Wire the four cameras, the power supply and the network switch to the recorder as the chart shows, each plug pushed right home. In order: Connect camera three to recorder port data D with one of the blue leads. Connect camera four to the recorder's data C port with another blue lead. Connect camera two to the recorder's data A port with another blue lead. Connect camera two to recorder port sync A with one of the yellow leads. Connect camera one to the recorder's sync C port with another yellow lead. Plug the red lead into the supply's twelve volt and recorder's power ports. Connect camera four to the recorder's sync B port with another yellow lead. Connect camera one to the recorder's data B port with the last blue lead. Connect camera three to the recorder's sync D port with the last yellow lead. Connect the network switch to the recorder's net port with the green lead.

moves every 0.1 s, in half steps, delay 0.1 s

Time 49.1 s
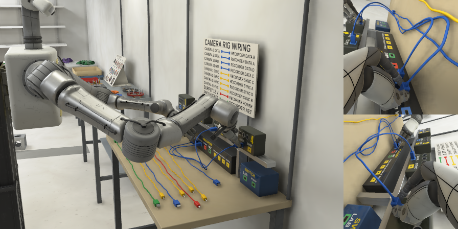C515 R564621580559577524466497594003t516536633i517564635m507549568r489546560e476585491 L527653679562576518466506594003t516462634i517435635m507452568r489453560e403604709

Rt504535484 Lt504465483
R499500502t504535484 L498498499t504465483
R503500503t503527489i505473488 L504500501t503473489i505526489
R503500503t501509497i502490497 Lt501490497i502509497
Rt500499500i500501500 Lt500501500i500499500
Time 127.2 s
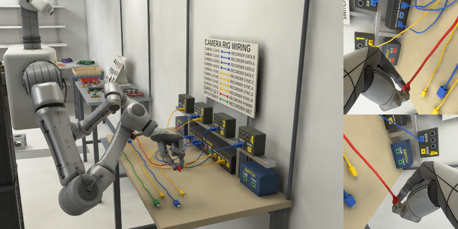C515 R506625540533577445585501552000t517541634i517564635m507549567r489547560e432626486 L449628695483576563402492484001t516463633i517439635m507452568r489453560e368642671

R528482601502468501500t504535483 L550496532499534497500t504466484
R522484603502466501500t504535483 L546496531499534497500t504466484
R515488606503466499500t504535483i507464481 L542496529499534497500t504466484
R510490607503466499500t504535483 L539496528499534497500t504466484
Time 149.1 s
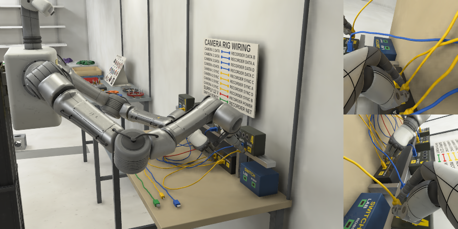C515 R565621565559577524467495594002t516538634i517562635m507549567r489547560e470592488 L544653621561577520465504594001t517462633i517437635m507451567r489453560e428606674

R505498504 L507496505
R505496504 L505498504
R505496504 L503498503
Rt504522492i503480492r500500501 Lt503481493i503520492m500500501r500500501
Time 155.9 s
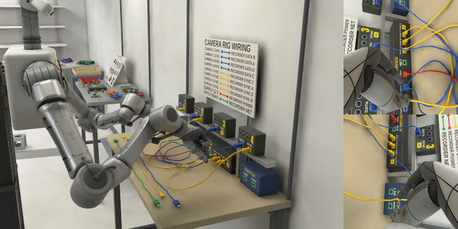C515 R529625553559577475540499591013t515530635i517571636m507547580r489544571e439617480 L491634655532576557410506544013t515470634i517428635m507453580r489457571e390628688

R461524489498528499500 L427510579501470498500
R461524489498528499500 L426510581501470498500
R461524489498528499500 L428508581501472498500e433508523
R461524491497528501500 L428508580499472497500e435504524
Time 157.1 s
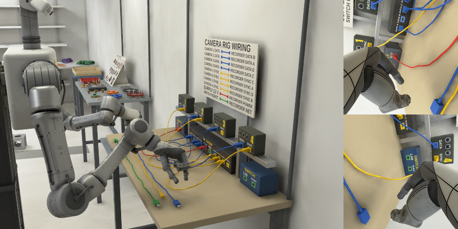C515 R507642543534577446585500552013t515530635i517571636m507547580r489544571e419636497 L449642698496577564401508485013t515470634i517428635m507453580r489457571e352632696

R483538476500526500500 L471538508500472511500
R486530482500520500500 L481528505501480509500
R492518488500512500500 L487518501500486506500
R495508496498506499500 L491510501
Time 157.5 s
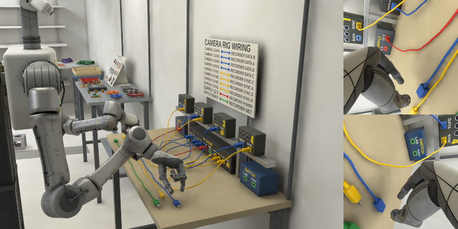C515 R503649539524577441593499537013t515530635i517571636m507547580r489544571e413640501 L443649701480577561405501468013t515470634i517428635m507453580r489457571e352635691

L496504500499498502500
R498498499
hold
hold
hold
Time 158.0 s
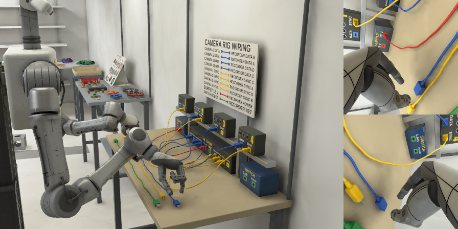C515 R503650539523576440594500535013t515530635i517571636m507547580r489544571e412640501 L443650701478577560406500466013t515470634i517428635m507453580r489457571e352636690

hold
R499500497
hold
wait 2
R498508499 L502508501499498504500
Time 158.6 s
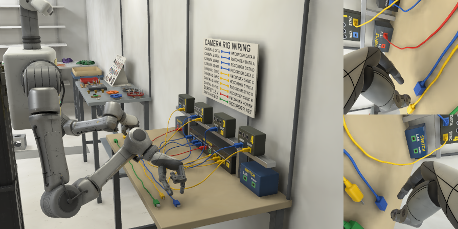C515 R503650538523576440593500535013t515530635i517571636m507547580r489544571e412640501 L443650701478577560406500466013t515470634i517428635m507453580r489457571e352636690

R496520500502502501500 L504518501497498507500
R496530500501502503500 L504526501497498507500
R496532500 L502530501497498507500
R498530499 L500528500498500506500
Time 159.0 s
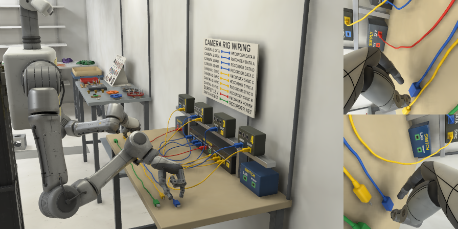C515 R503655538522577440594501535013t515530635i517571636m507547580r489544571e410640502 L443654701474576559407495464013t515470634i517428635m507453580r489457571e354636689

R498524499 L498524499
R498516499 L496516499
L496508499
R498502499
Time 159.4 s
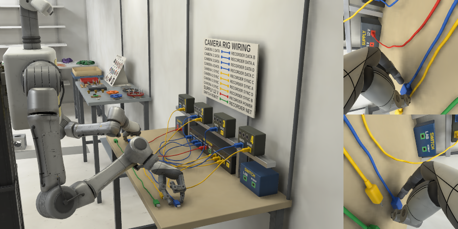C515 R503660538522577440594501535013t515530635i517571636m507547580r489544571e408641501 L443659701472576558407493465013t515470634i517428635m507453580r489457571e353637688

L498500499
hold
Rt501503500i500497500 Lt500498500i499501500
Rt501506500i500494500 Lt501495500i500504500
Rt501506500i500494500
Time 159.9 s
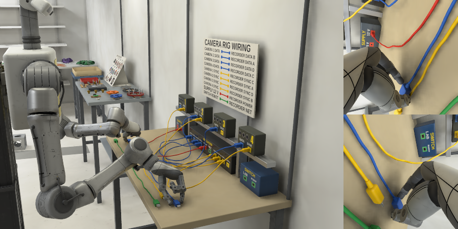C515 R503660538522577440594500535009t516532635i516569636m507547580r489544571e408641501 L443659701472576558407493465010t516468634i516429635m507453580r489457571e353637688

Rt501505500i501493500 Lt501496500i501505500
Rt500501499i500497499 Lt501496500i500505500
Rt502515495i503484494m500500498r500500498 Lt501496500i500505500
Rt503529488i505472487m500500496r500500497 Lt501490497i501511497m500500499r500500499
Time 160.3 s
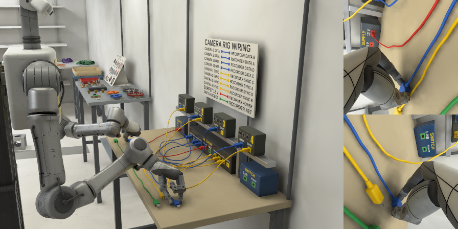C515 R503660538522577440594500535005t516535634i517565636m507547580r489544571e408641501 L443659701472576558407493465005t516464635i517433636m507453580r489457571e353637688

Rt503530488i505472487r500500497 Lt503478492i504522492m500500496r500500497
Rt502523492i503478491m500500497r500500497 Lt502480493i503519493
Rt503526490i503474489m500500497r500500497 Lt502481494m500500497r500500497
Rt503525491i504476490m500500497r500500497 Lt502482494m500500497r500500497
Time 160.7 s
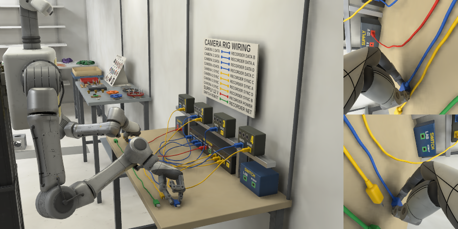C515 R503660538522577440594500535003t516536634i517564635m507547575r489544567e408641501 L443659701472576558407493465003t516463634i517434636m507453576r489457568e353637688

Rt502517494i503484494m500500497r500500497 Lt502482494m500500497r500500497
Rt502517494m500500497r500501497 Lt502481494m500500497r500500497
R498496499t502517494m500500497r500501497 L498498499t502481494m500500497r500499497
R498488499500498500500t502518494m500500497r500501497 L498490499t502481494m500500497r500499497
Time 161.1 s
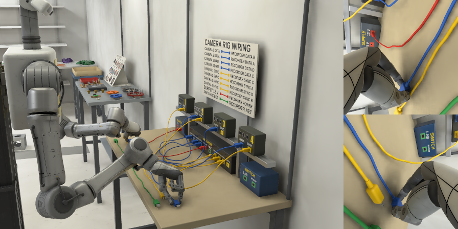C515 R503660538522577440594501535004t516536634i517564635m507547571r489545563e408641501 L443659701472576558407493465003t516463634i517434636m507452573r489456564e353637688

R497476501t502517495m500500497e512496492 L498478499500502500500t502482494m500500497r500499497
R501458503500494500500t502517495m500501498r500501498 L502456501500506500500t502482494m500500497r500499498e512490520
R506442507500490500500t502517495m500501498r500502499 L507440503500510500500t502482494m500499497
R515428517500486500500t502518494m500501499 L517424506500514500500t502480493i504520493r500498499
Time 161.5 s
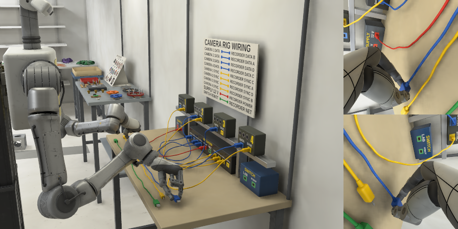C515 R503654539524577441593500538004t516536634i517564635m507548569r489546561e410640500 L444653701474576559406493468003t516463634i517434636m507452570r489455561e354636689

R523422530500482500500t502518494 L527416513500518500500t502482494i503519494
R529426548500478500500t502517494 L538416517500522500500t502482494
R529434563500476500500t503519493i503481493 L543422521500524500500t502478492i503522491
R525440578500474500500t502518494i502483494 L545432522500526500500t503474490i505526489e538464547
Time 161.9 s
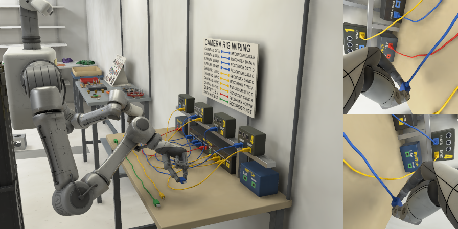C515 R510637549533577445585501552004t516536634i518564635m507548568r489547560e425637503 L452635704484576562402493483003t516463634i517434636m507451568r489453560e363630698

R517446588500474500500t502517495 L543444523500526500500t504471488i506529487
R510454596500474500500t502517495 L536456523500526500500t504467485i506532484
R506462601503474499500t502517495 L533464521498526499500t504464483i507535482
R501466603503474499500t502517494 L529470520499526497500t505463482i508536481
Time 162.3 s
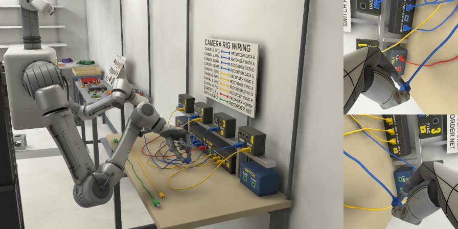C515 R513628566542577451575501566004t516536634i517565636m507548568r489547560e435636511 L460626709494576565400492500003t516462634i517435636m507451568r489453560e368625705

R496470604502474501500t503521492i504479492e547486555 L528478517499528497500t505463482
R494474603500474500500t503525491i504476490 L525482518501528498500t505463482
R494476605502474501500t503528489i505472488 L523486518500526500500t505463482
R492476604502472501500t504531486i506469485 L521488517500526500500t505463482
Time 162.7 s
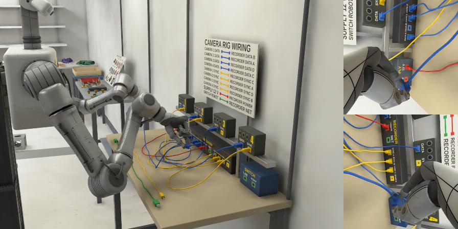C515 R513623589550576460562501579004t516536634i517564636m507548568r489547560e445633523 L467622713507576564402493519003t516462634i517435636m507451568r489453560e367619711

R488476603502472501500t505534484i507466483 L519490516499528497500t505463482
R486476602503472499500t505536483i507465481 L518492515499528497500t505463482
R486476604503472499500t505535483 L518492515498528499500t505463482
R486478604502472501500t505535483 L518494515500526500500t505463482
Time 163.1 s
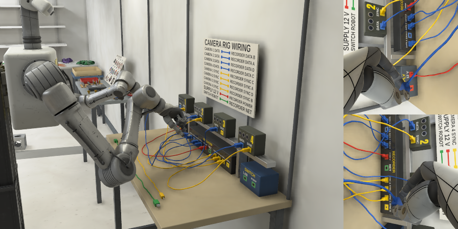C515 R511618611557577471545500589003t516537634i517564635m507548568r489547560e451630537 L472620716519576562408493538003t516462634i517435636m507451568r489453560e364614717

R486482602502474501500t505535483 L516496515501526498500t505463482
R486486604503472499500t505535483e537466544 L516496515499528497500t505463482
R484488603503472499500t505535483e545458534 L514496514498528499500t505463482
R484494601502472501500t505535483e548450531 L514496514500528500500t505463482
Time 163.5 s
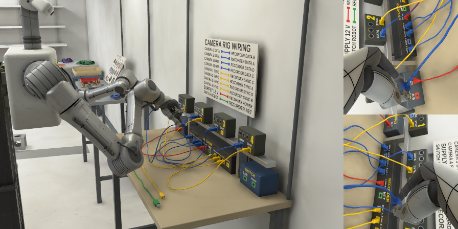C515 R508615637562576483525501597003t516537634i517564635m507548568r489547560e460622550 L477619720532577556418493557003t516462634i517435636m507451568r489453560e361606723

R483500600502472501500t505535483e543452534 L514496514500526500500t505463482
R482506602504472501500t505535483e541450533 L514496514500526500500t505463482
R482510602504472501500t505535483e538446534 L514498514498528499500t505463482
R483514599504472501500t505535483e538440534 L514498514498528499500t505463482
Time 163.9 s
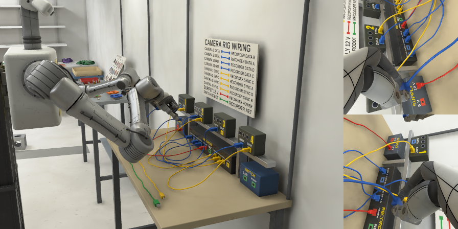C515 R505616660564577496506501600003t516537634i517564635m507548568r489547560e468611558 L481619723542577548431493572003t516462634i517435636m507451568r489453560e360599728

R485520593502474501500t505535483e526452538 L514496514500526500500t505463482
R495530580504476501500t504535483 L518496514501524498500t505463482
R505540564504476501500t504535483 L523498513499522497500t505463482
R518550543504478501500t504535483 L527498513498520499500t505463482
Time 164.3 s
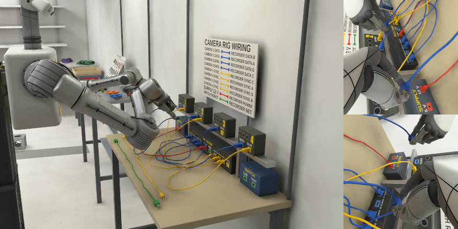C515 R503621677564577505491501600003t516537634i517564635m507548568r489547560e471604565 L485619726550576541443493582003t516462634i517435636m507451568r489453560e361594731

R531560525506482502500t504535483 L532498512498516499500t505463482
R538566513506486502500t504535483 L536500512498514499500t505463482
R539570509504486500500t504535483 L538500513498514499500t504466484i507534483
R539572509504486500500t504535483 L537500514498514499500t503473489i505527488m500499499r500500499
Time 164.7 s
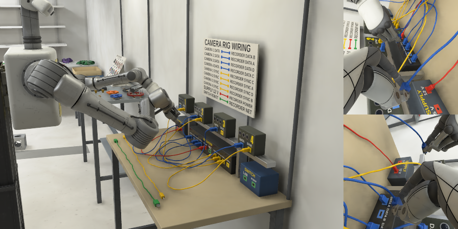C515 R510635684562577515478499597003t516537634i517564635m507548568r489547560e470604567 L493620730555576533454495589003t516462634i517435636m507451568r489453560e370590732

R539570509504486501500t504535483 L535500514498514499500t502480493i504520492
R536564506504488501500t504535483 L532500512500514500500t502482494i503518493m500500499
R531554503504490501500t504535483 L526498510500512500500t502480493i502520492
R523538502502492501500t504535483 L519498505t502482494i502519493m500501500
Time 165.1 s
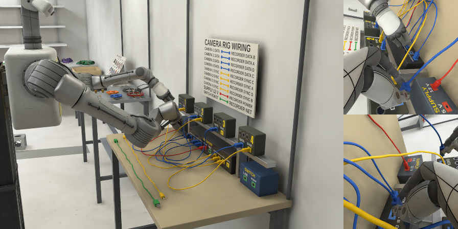C515 R518649687560577522469497595003t516537634i517564635m507548568r489547560e470603570 L500621733558577527463496593004t516463634i517434636m507451567r489453559e378588731

R515522499502494501500t504535483 L512496502500504500500t502482494
R505508498t504535483 Lt502482494m500500501r500500501
Rt504528488i506471486m500501499r500500499 Lt502481494
Rt502520493i504478491 Lt502481494
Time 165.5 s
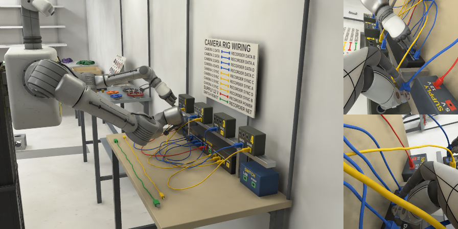C515 R520652688559577524467496594003t516537634i517564635m507548568r489547560e470602571 L502621733559577525465496594004t516463634i517434636m507451567r489453560e381587730

Rt502515495i503483494 Lt503481493
R500500496t502516495 Lt503481493
Rt502517495 Lt503481493
Rt502517495 Lt503482494
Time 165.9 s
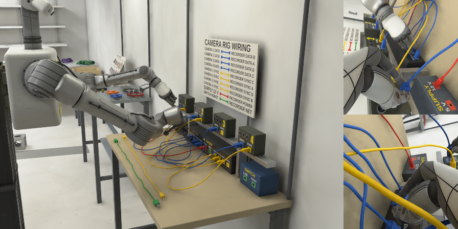C515 R520653687559577524467496594005t516536634i517564635m507549567r489547559e470602571 L502621733559577526465496594004t516463634i517434636m507451568r489453560e381587730

Rt502517494r500500501 L500496496
hold
hold
hold
hold
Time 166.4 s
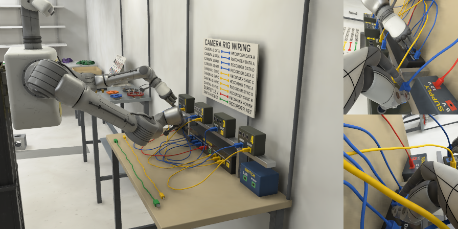C515 R520653687559577524467496594005t516536634i517564636m507549567r489547560e470602571 L502620733559577526465496594004t516463634i517434636m507451568r489453560e381587730

R499498497501500498500 L501496498496500499500
R499498497503500499500 L502496501493500497500
R501498498 L504496501491500496500
R503498497 L506498502490500498500
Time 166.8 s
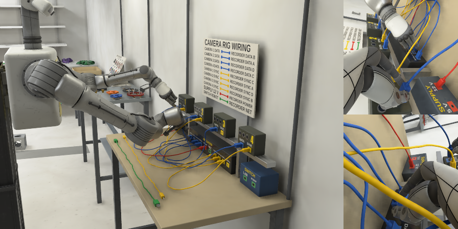C515 R520653687559577524467496594005t516536634i517564636m507549567r489547560e470603571 L503620734560577522465500594004t516463634i517434636m507451568r489453560e381588730

R506498500502500501500 L509496504
R508496501 L509496504
R508496501 L508496501
R509498499t503521493i503480492m500499501 L506498500t503478492i503522491
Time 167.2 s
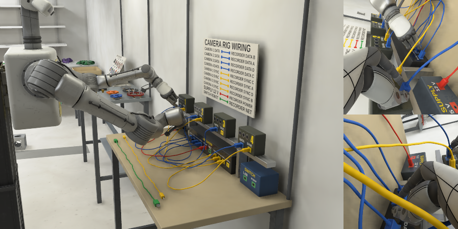C515 R522652688559577525467495594005t516536634i517564636m507549567r489547560e470602571 L505620734560577520465503594004t516463634i517434636m507451568r489453560e383588729

Rt503524491i504476490 L506500500t504474490i504526489
Rt504528489i505473488 Lt504471488i505529487
Rt504531486i506470485 Lt505467486i506532485
R504498500t505534484i507467483 Lt505464483i503535482
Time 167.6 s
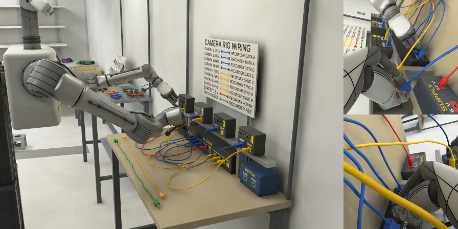C515 R522653688559577525467495594004t516536634i517564635m507548568r489547560e470601572 L505620735560577520465503594003t516462634i521435636m507451568r489453560e384587729

Rt505536483i507465481 Lt506463482i505537481
Rt505535483 Lt506463482i507536481
Rt505535484i507465482 Lt506463482
R503500499t505535484 Lt506463482
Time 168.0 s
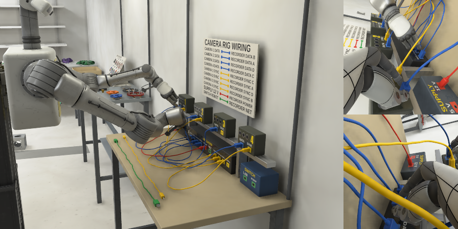C515 R522652688559577525467495594003t516537634i517564635m507548568r489547560e470601572 L505620735560577520465503594003t516462634i517435636m507451568r489453560e385588729

R499500497t505535483 Lt506463482
R495498496t505535483 Lt506463482
R491498495t505535483 Lt506463482
R490498494t504529488i505471486m500501499r500500499 L503498497t506463482
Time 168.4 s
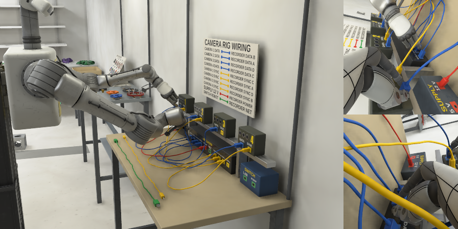C515 R522653688559577525467495594003t516537634i517564635m507548568r489547560e470602572 L505620735560578520465503594003t517462634i517435636m507451568r489453560e385588729

R491498495t503520493i504478491 Lt506463482
Rt502516495i502483494 Lt506463482
R497498497 Lt506463482
Lt506463482
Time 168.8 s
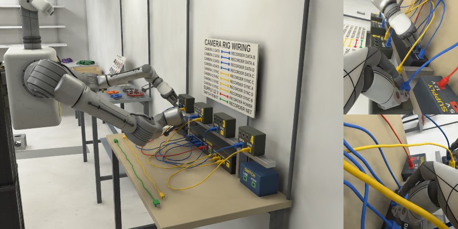C515 R520652687559577525467495594005t516536634i518564636m507549567r489547559e470603570 L505620735560578520465503594003t516462634i517435636m507451568r489453560e384588729

Lt506463482
Lt506463482
Lt506463482
R500498496 Lt506463482
Lt506463482
Lt506463482
Lt506463482
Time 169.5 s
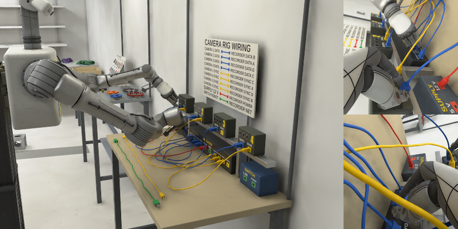C515 R520652687559577525467495594005t516536634i517564635m507549567r489547559e470603570 L505620735560577520465503594003t516462634i517435636m507451568r489453560e384588729

Lt506463482
hold
R499500497501500498500
R499500497503500497500
R501500496506500496500
R505500498506500496500
R507500498
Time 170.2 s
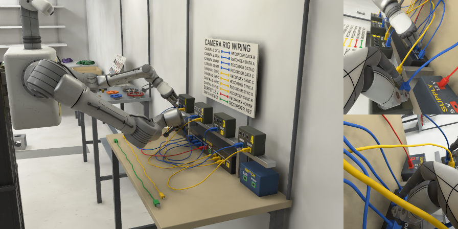C515 R521653687561575527467493594005t516536634i517564635m507549567r489547559e469605569 L505620735560577520465503594003t516462634i517435636m507451568r489453560e384588729

R508498501
R508498501501500498500
R511498500t504521493i504480492m499499501r500500501
R511500500t504524491i505476490
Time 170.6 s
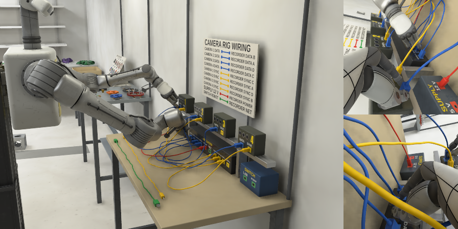C515 R522653688561574528467493594004t516536634i517565636m508549567r489547559e469604570 L505620735560577520465503594003t516462634i517435636m507451568r489453560e384588729

Rt504527489i505472487
Rt505531487i500469484
Rt506534484i495467481
Rt507536483
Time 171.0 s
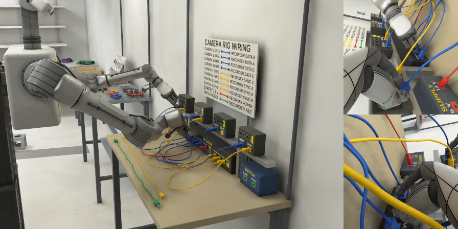C515 R522653688561574528466493594003t516536634i519563635m507548568r489547560e469604571 L505620735560577520465503594003t516462634i517435636m507451568r489453560e385588729

Rt507537482i506467482
Ri506467483
R505498498
R507498498 L504500500
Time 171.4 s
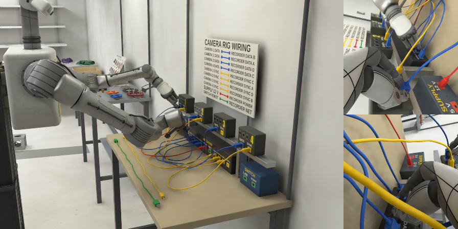C515 R522653688561574528466493594003t516536634i518563635m507548568r489547560e469604571 L505620735560577520465503594003t516462634i517435636m507451568r489453560e385588729

R511500500 L508500501
R515500501 L513502501
R518502503 L516504502
R518502503 L518504505
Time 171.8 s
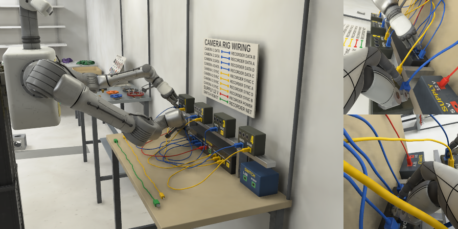C515 R523653688561574528466493594003t516536634i518564635m507548568r489547560e469603572 L505620735560578520465503594003t517462634i517435636m507451568r489453560e385587728

R518504503 L518506505
Rt504536483i506465481
Rt504536483 Lt505463482
Rt504536483 Lt505463482
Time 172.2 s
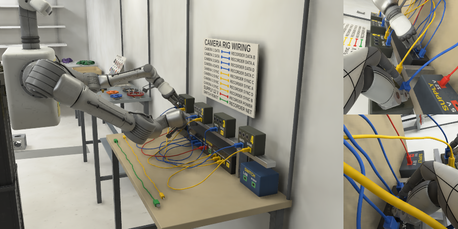C515 R524653689562574528466493594003t516536634i518563635m507548568r489547560e469602573 L506620735560578520465503594003t517462634i517435636m507451568r489453560e387587728

Rt504536483 Lt505463482
Rt505536483 Lt505463482
R509502499t505536483 L508502501t505463482
R505502498t505536483 L504502500t505463482
R501500496t505536483 L501502496t505463482
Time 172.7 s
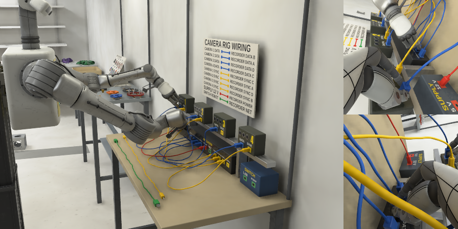C515 R524653689562574528466493594003t516536634i518563635m507548568r489547560e469602573 L506620735560577520465503594003t517462634i517435636m507451568r489453560e387587728

R498500495t505536483 L498500495t505463482
R494498493t505536483 L496500494t505463482
R494498493t505536483 L494500493t505463482
R494498493t505536483 Lt505463482
